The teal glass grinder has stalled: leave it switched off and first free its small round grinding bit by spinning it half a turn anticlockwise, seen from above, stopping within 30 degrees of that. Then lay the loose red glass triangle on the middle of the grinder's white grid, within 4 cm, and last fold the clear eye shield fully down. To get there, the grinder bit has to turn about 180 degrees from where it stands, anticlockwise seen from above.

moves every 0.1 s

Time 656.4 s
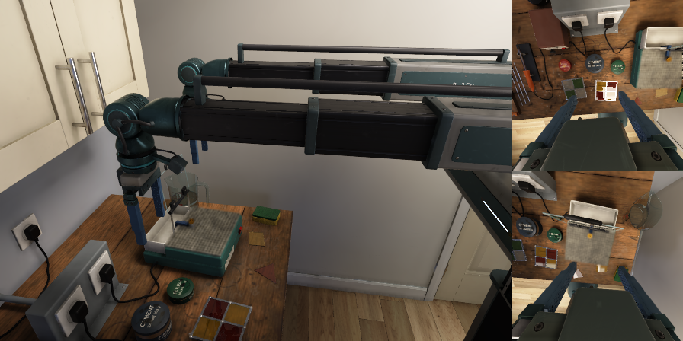C529 R459608469500600500515500599080e484545466 L445608385500600499516501599080e471545382

R501498500500500500496 L501498500
R500498498500503503500 L503498498501500504500
R499497495501506507491 L507497495501499509500
R499496492502510510500 L512495493502499514500
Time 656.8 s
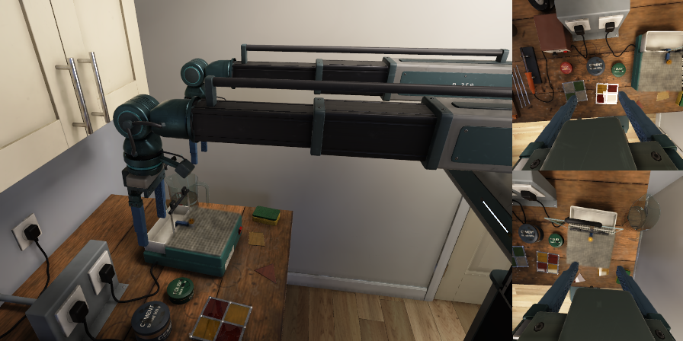C529 R458608467494600501521500598071e487545465 L447608383491600500515501599080e476545380

R498495491503512512493 L513492492503499517500
R496494491504513512500 L513490491503498518500
R496493491505513512495 L512488490502498518500
R496491491505513512500 L512485490502499518500
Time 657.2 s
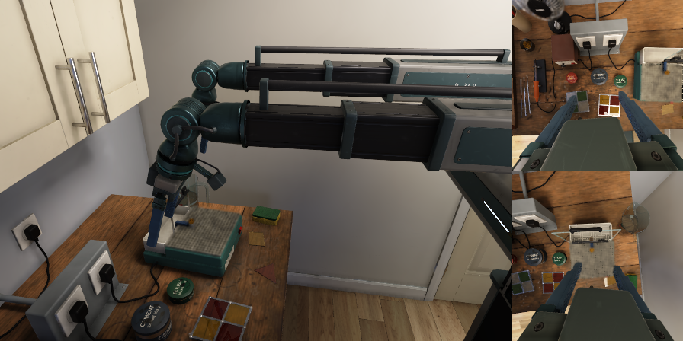C529 R456606464477597510540500592061e495545457 L452604380466594503513501599080e496545375

R497490491506513513495 L513482491502499518500
R497488491506512512500 L513480491502498518500
R498487492507512512495 L513477490502498518500
R498486493507513511500 L513475490502499518500
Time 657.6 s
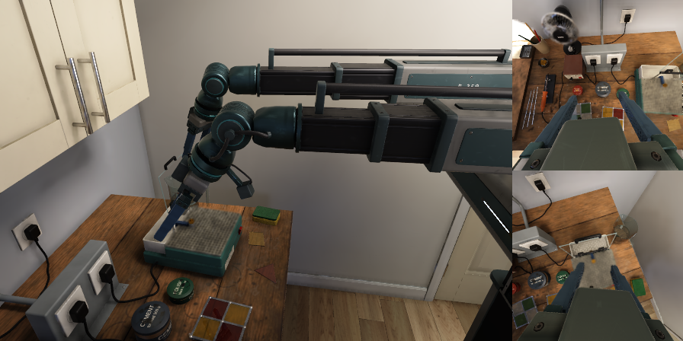C529 R455602460464590525556500583051e502545446 L457596375441581505510501599080e517545370

R498485493508513511494 L514473491502499518500
R498484493509513510500 L514472491502498518500
R498483493509513510495 L514470490502498518500
R499482493509513510500 L514467490502498519500
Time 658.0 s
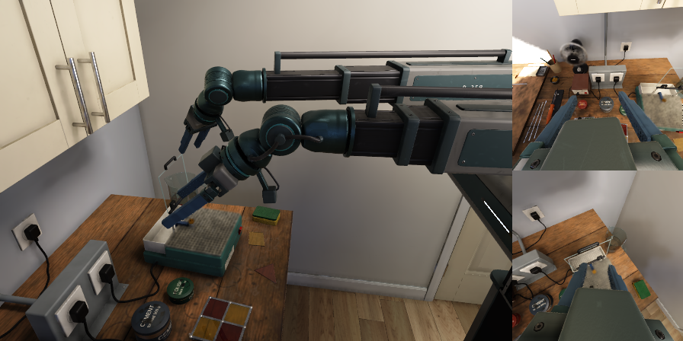C529 R453595457458580543572500570040e505545434 L463585371422562506508501600080e535545366

R500480493510513509500 L514466490502499519500
R500481494509511508500 L513469491501499516500
R500485495507509506500 L511474493501499513500
R500490498505506503500 L507482497501499509500
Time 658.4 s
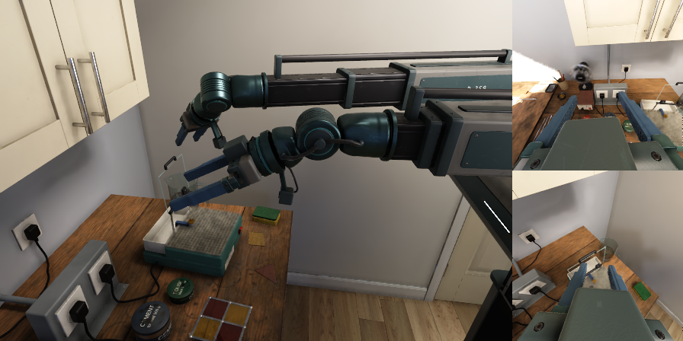C529 R453589454458569559581500558040e504545423 L468573368410544506507500600080e548545363

R501495499502502501497
L501497500
hold
hold
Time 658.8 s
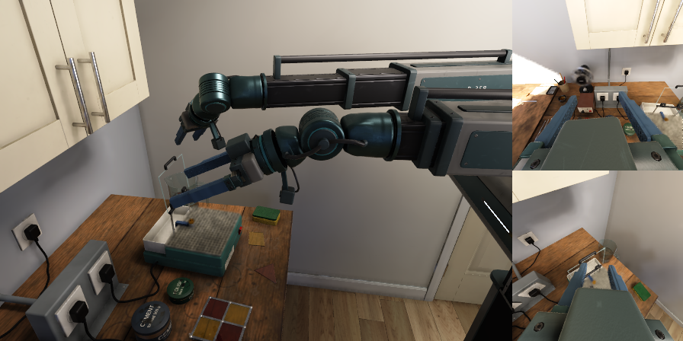C529 R453588454458568560582500558038e504545421 L468572368410542506506500600080e549545363

hold
R501498500
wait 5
R503498501 L503498501
hold
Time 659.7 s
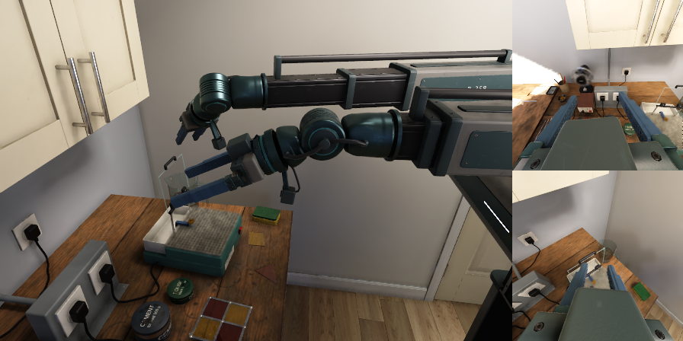C529 R453588454458568560582500558037e504545421 L468572368409542506506500600080e550545363

hold
R501498500
L501499500
hold
R502500500 L502500500
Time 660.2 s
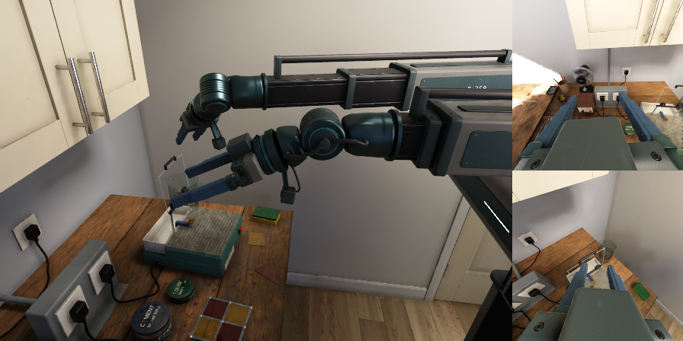C529 R453588454458568560582500558037e504545421 L468572368410542506506500600080e550545363

R502503500e500506499 L502504500e500506500
R501508500e499510499 L501508500e500510500
R501512500e499515499 L501513500e499515500
R501516500e500518500 L501517500e500518500
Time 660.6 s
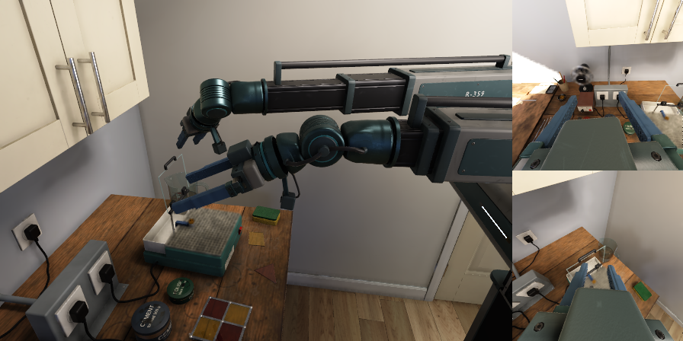C529 R453592454458568560582500558037e504549421 L468576368410542506506500600080e550549363

R502520500e499520500 L502520500e500520500
R502524500e499522501 L502524500e499522500
R501527501e498522502 L502527500e498522500
R501525501501500501500e498522501 L501525500e498522500
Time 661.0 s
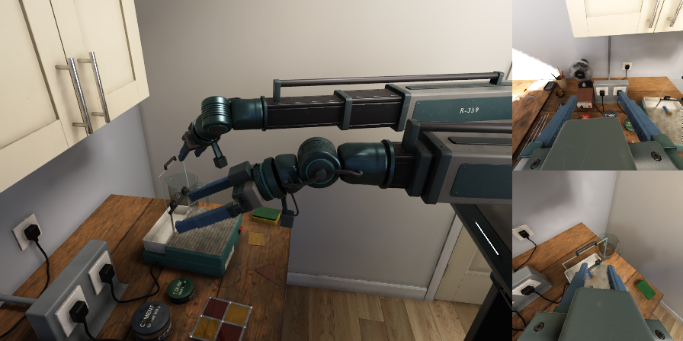C529 R453602454459569559582500558037e504559422 L468586368410544506506500600080e550559363

R502524500e499522500 L501524500e499522500
R502523500e500522499 L502522500e500522500
R501524500e498522500 L502523500e499522501
R501524500e498522500 L501524501e499522501
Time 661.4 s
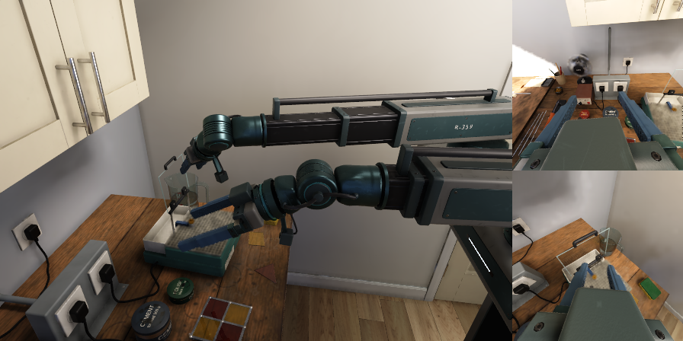C529 R453612454458569559582500558037e504569422 L468596368410544506506500600080e550569363

R501523500e499522500 L501523501e499522501
R501523500e499522500 L501523500e500522500
R502524500e499522500 L502523500e500522500
R502524500e499522500 L501523500e499522500
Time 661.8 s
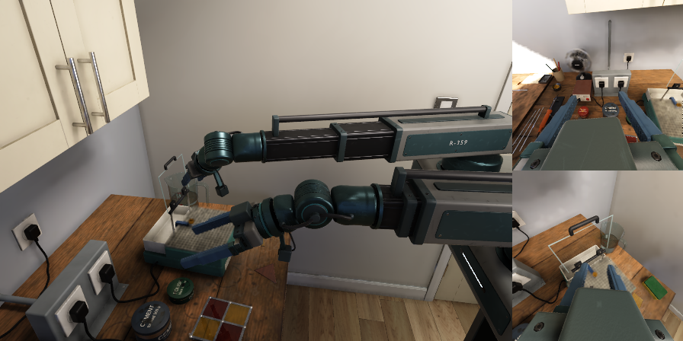C529 R453622454458569559582500558037e504579422 L468606368410544506506500600080e549579363

R501524500e498522500 L501524500e499522500
R501524500e498522500 L501523500e499522500
R501524500e498522500 L502523500e500522500
R501523501e499522500 L502523500e500522500
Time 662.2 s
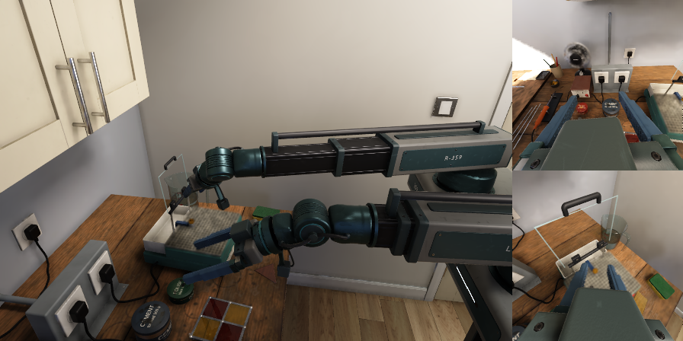C529 R453632454458569559582500558037e504589422 L468616368410544506506500600080e549589363

R501523501e499522500 L501523500e500522500
R501524500e499522500 L501524500e499522500
R501525500e499522500 L501524500e499522501
R502524500e499522500 L501523501e500522501
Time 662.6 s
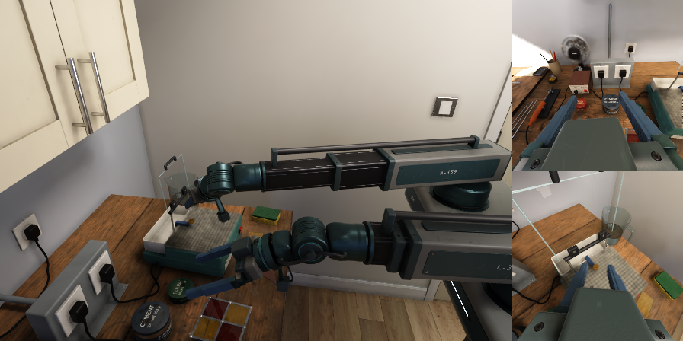C529 R453642454458569559582500558037e504599422 L468626368410544506506500600080e549599363

R502523500e499522500 L501522501e500522501
R501523500e499522500 L501522500e500522500
R501524500e498522500 L502523500e500522500
R501524500e498522500 L502523500e500522500
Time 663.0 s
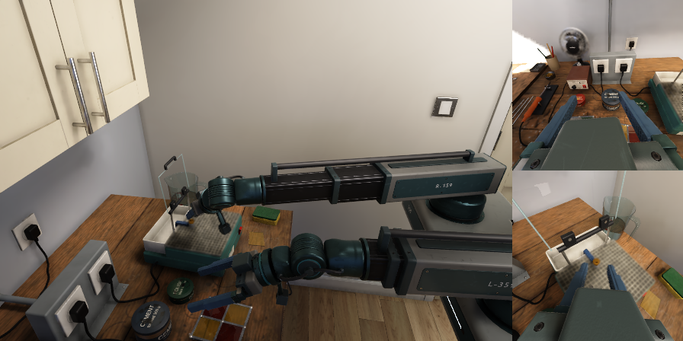C529 R453652454458569559582500558037e504609422 L468636368410544506506500600080e549609363

R501522500e499522499 L501522500e500522500
R501519500e500522498 L501519500e501522500
R501514500e500519498 L501514500e501519500
R501509500e499511499 L501508500e501511500
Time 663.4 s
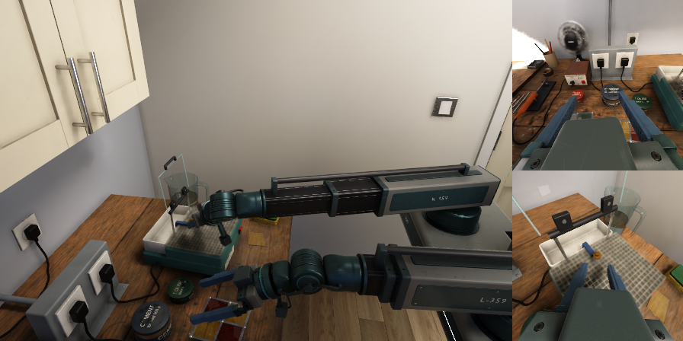C529 R453661454458568560582500558037e505618421 L468645368410542506506500600080e550618363

R501503500e499505500 L501503500e500505500
hold
hold
R496500507499501499497
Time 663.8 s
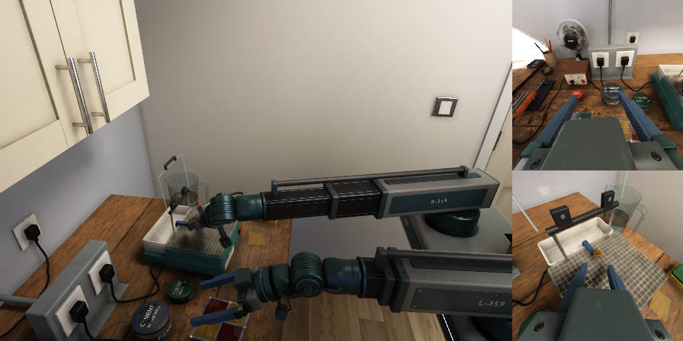C529 R453662454458568560582500558037e505619421 L468646368409542506506500600080e550619363

R491502514498501499496
R488503517498500499500
R489502515498500499500
R492501512499500499500
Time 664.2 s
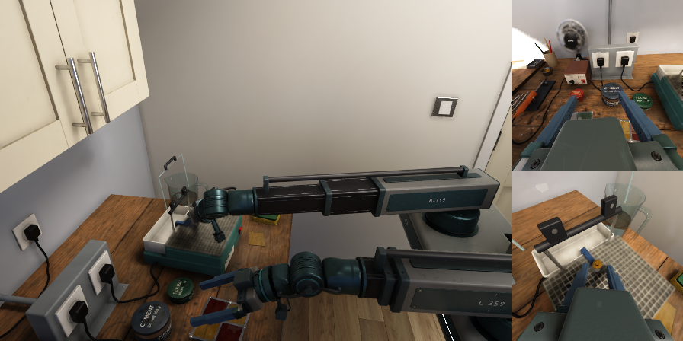C529 R448664461460570558582500557033e499619427 L468646368409542506506500600080e550619363

R495501508499500499500
hold
hold
R501498500500500500476
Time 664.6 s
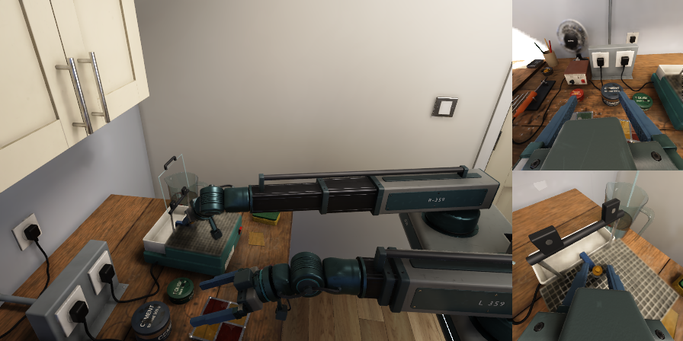C529 R447664463460571558582500557033e497619429 L468646368409542506506500600080e550619363

hold
hold
hold
R501498501500499500500
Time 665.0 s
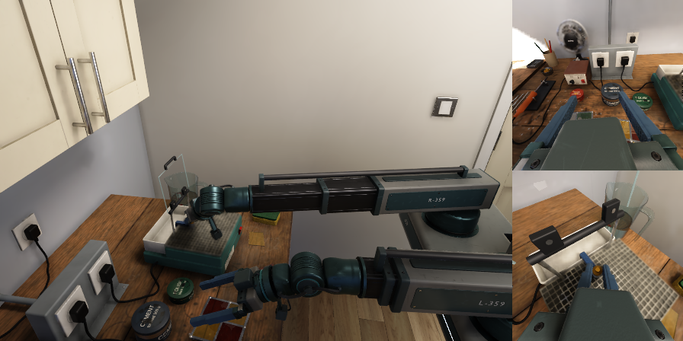C529 R447664463460571558582500557019e497619429 L468646368409542506506500600080e550619363

R501498500500493500500
R501498500500487500500
R501498500500483500500
R501498500500481500500
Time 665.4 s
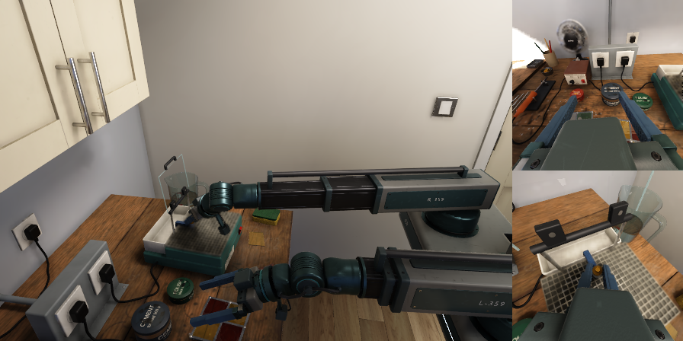C529 R446664462449571548569500573019e502619433 L468646368409542506506500600080e550619363

R501498500500481500500
R501498500500481500500
R501498500500481500500
R501498500500480500500
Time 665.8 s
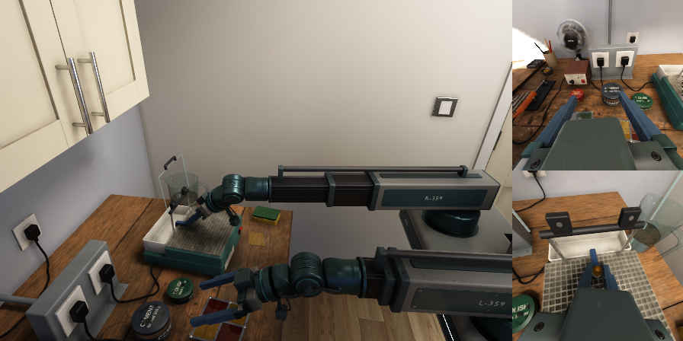C529 R446664462437571531545500589019e510619442 L468646368409542506506500600080e550619363

R501498500500480500500
R501498500500481500500
R501498500500481500500
R501498500500481500500
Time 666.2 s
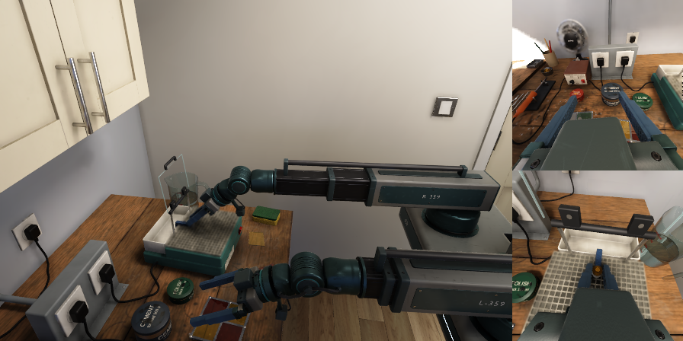C529 R446664462431571514520500598019e514619452 L468646368409542506506500600080e550619363

R501498500500481500500
R501498500500480500500
R501498500500480500500
R502499500500481500500
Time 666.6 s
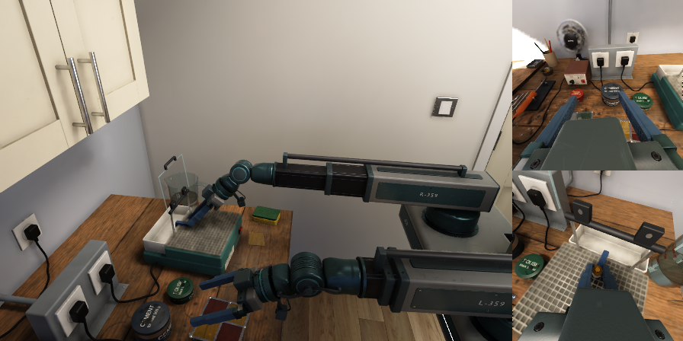C529 R446664461430571493490500599019e515619462 L468646368409542506506500600080e550619363

R502499500500481500500
R502499500500481500500
R502499500500481500500
R502499500500481500500
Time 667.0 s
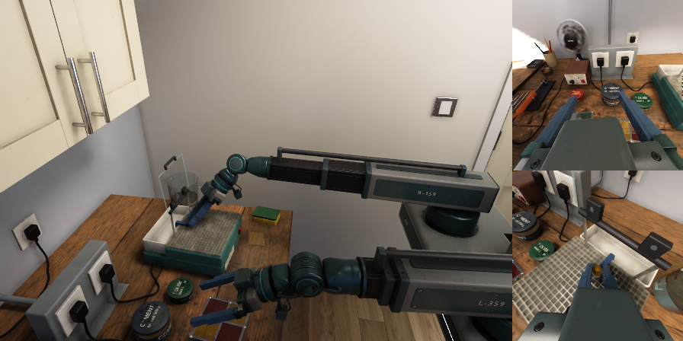C529 R446664461436571471458500591019e511619472 L468646368409542506506500600080e550619363

R502499500500482500500
R502499500500485500500
R502499501500492500500
hold
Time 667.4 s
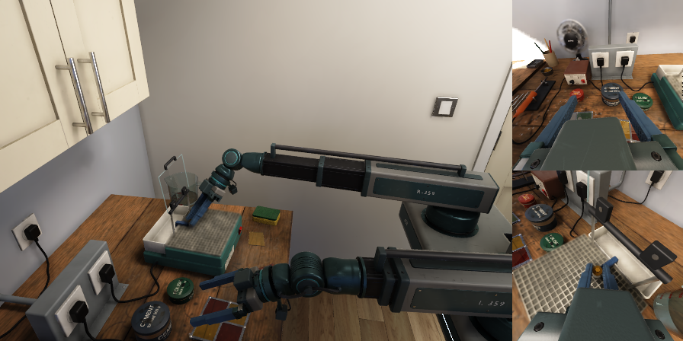C529 R446664460442571460443500582019e507619479 L468646368409542506506500600080e550619363

hold
R501499501500500500513
hold
hold
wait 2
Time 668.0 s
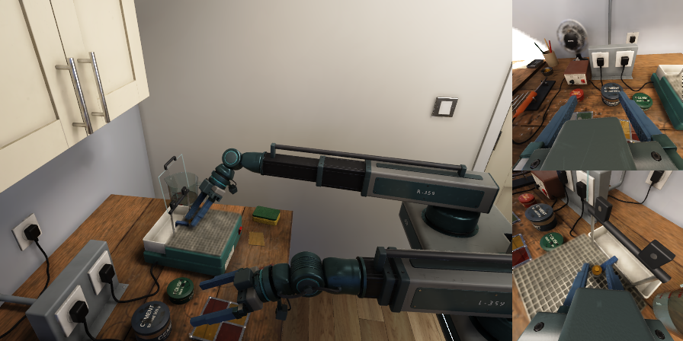C529 R446664461442571460443500582032e507619480 L468646368409542506506500600080e550619363

hold
R501498499500501500500
R501499500500506500500
R501499501501512500500
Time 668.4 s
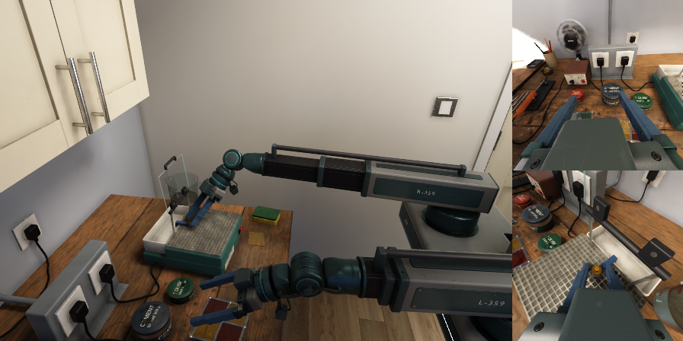C529 R446664461441571462446500584032e508619478 L468646368409542506506500600080e550619363

R501499501501517500500
R501498501500519500500
R501498500500520500500
R501498501500520500500
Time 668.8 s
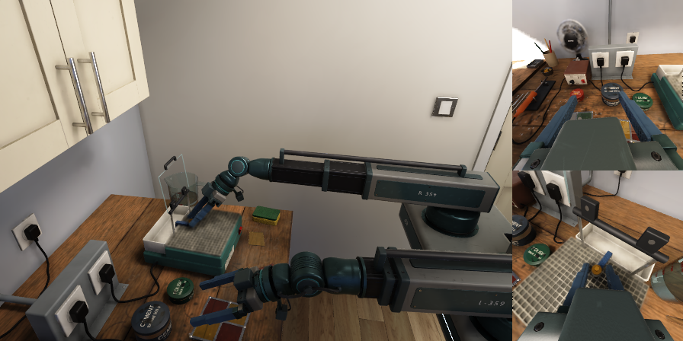C529 R446664461433572482474500597032e513619469 L468646368409542506506500600080e550619363

R500498501500520500500
R500498501500520500500
R501498501500520500500
R502498501500520500500
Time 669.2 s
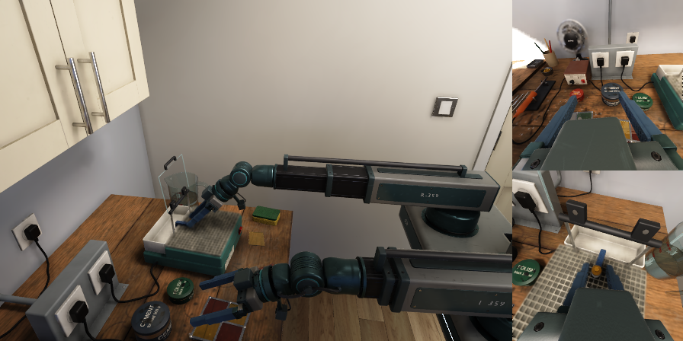C529 R446664462430572503504500600032e515619459 L468646368409542506506500600080e550619363

R501498501500520500500
R501498501500520500500
R501498501500520500500
R502498501500520500500
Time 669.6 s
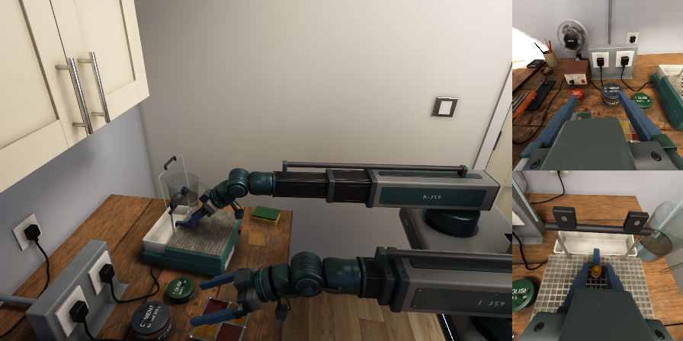C529 R446664462434572523533500594032e513619449 L468646368409542506506500600080e550619363

R502498501500520500500
R502499501500520500500
R501499501500520500500
R501498501500520500500
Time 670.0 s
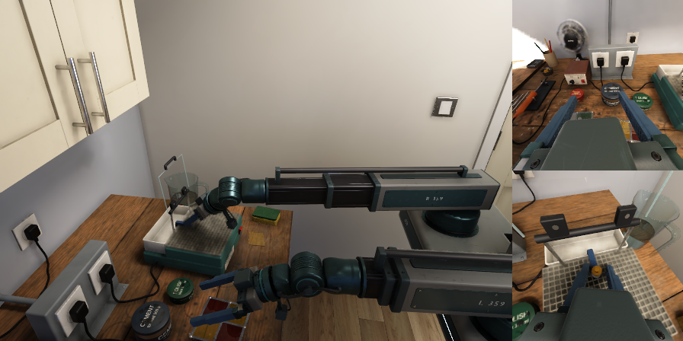C529 R446664462444572542559500581032e508619439 L468646368409542506506500600080e550619363

R502498501500520500500
R502498500500519500500
R502498501500518500500
R502498501500515500500
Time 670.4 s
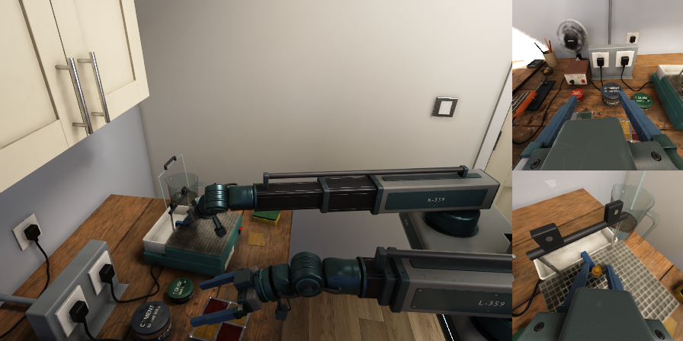C529 R447664463457571556579500561032e499619431 L468646368409542506506500600080e550619363

R501498500500509500500
hold
hold
R502499501500500500478
hold
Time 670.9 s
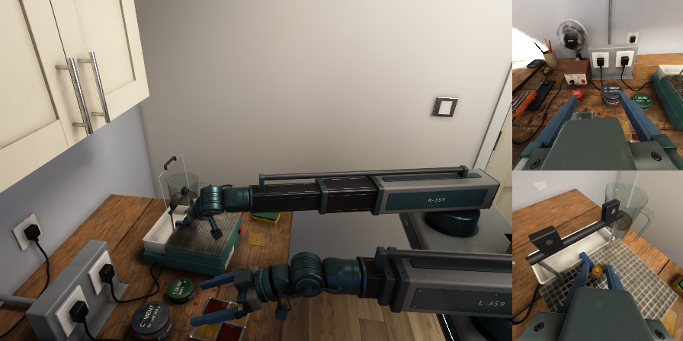C529 R447664463460571558582499557032e497619430 L468646368409542506506500600080e550619363

hold
hold
hold
R502498501
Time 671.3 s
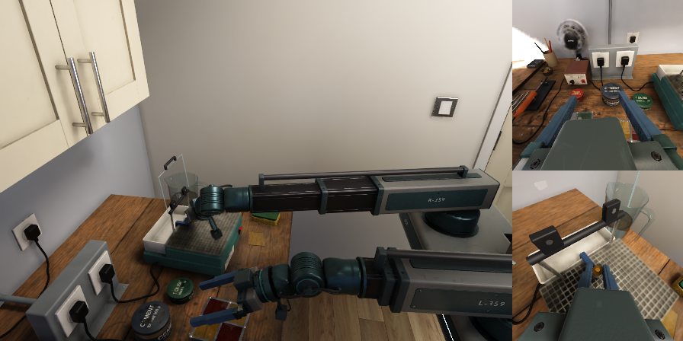C529 R446664463460571558582500557019e497619430 L468646368409542506506500600080e550619363

R502498501500499500500
R501498500500493500500
R501498500500487500500
R501498500500483500500
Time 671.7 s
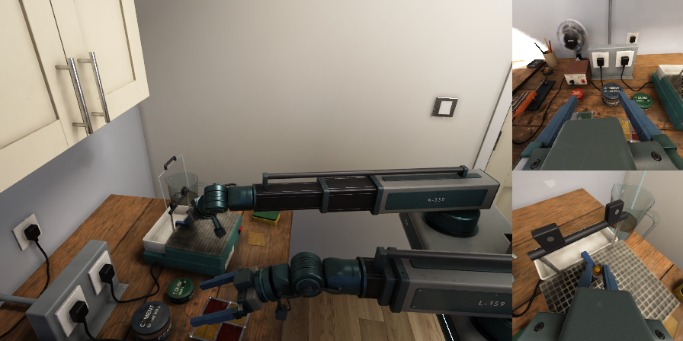C529 R446664463456571554578500563019e500619432 L468646368409542506506500600080e550619363

R501498500500482500500
R501498500500481500500
R501499500500481500500
R501499500500480500500
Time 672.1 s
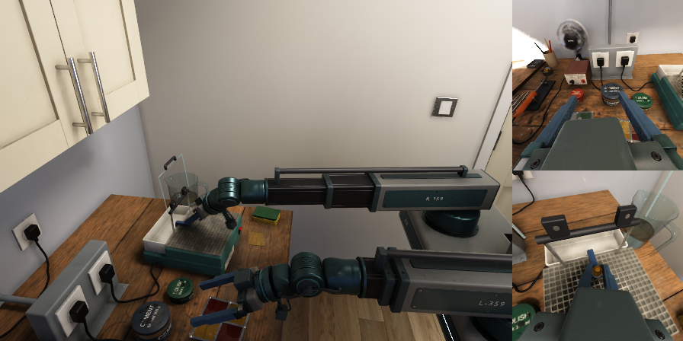C529 R446664462441572538554500584019e508619440 L468646368409542506506500600080e550619363

R502499500500480500500
R502499500500481500500
R502499500500481500500
R502499500500481500500
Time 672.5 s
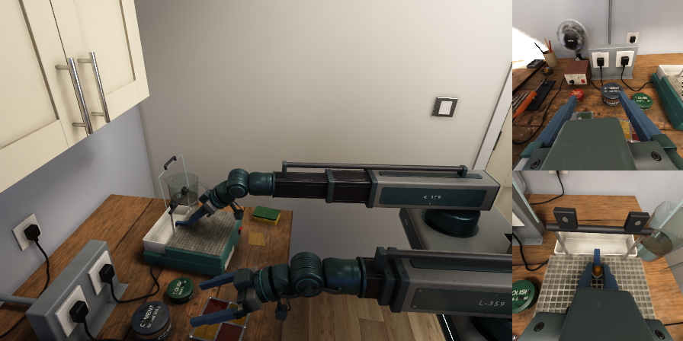C529 R446664462433571519527500596019e513619449 L468646368410542506506500600080e550619363

R502499500501481500500
R502499500501480500500
R502499500500480500500
R502499500500481500500
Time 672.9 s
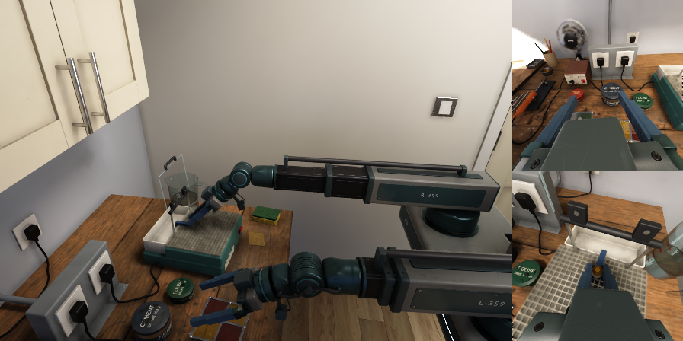C529 R446664461430571498497500600019e515619460 L468646368409542506506500600080e550619363

R502499500500481500500
R502499500501481500500
R502499501501481500500
R502499501500480500500
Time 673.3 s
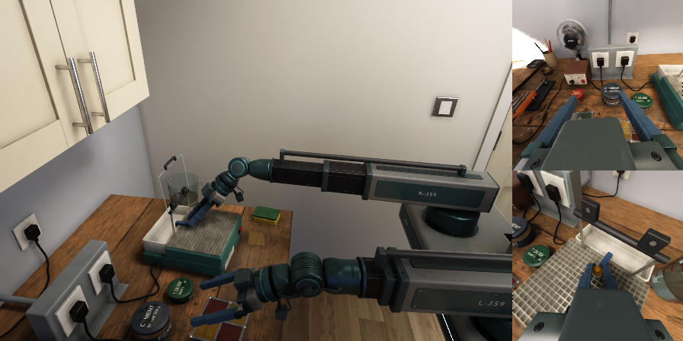C529 R446664461433571478468500595019e512619470 L468646368409542506506500600080e550619363

R503499501500481500500
R503499501500483500500
R502499501501485500500
R502499501501491500500
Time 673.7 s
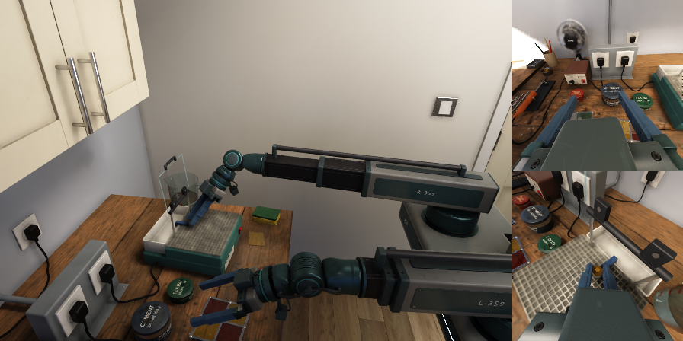C529 R446664460441571461445500583019e507619478 L468646368409542506506500600080e550619363

hold
R502499502
hold
R502499502500500500513
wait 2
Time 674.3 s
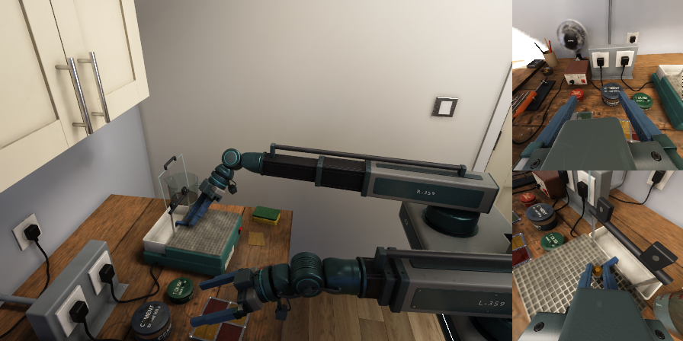C529 R446664460443571460442500582019e507619480 L468646368409542506506500600080e550619363

hold
hold
hold
R503498501500501500500
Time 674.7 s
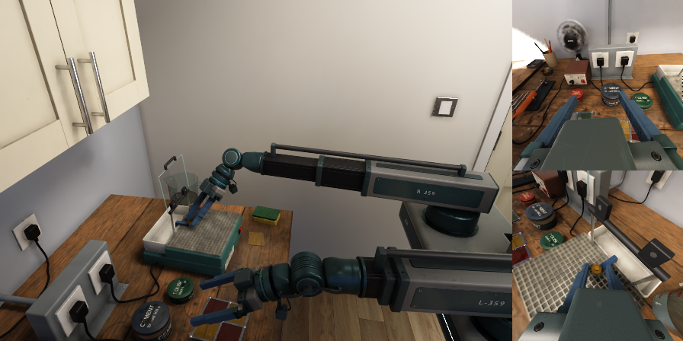C529 R446664461443571460443500582032e507619480 L468646368409542506506500600080e550619363

R512495509499506502500 L501499500
R522491516498511504500
R531490509497515504500
R534492498498517504506
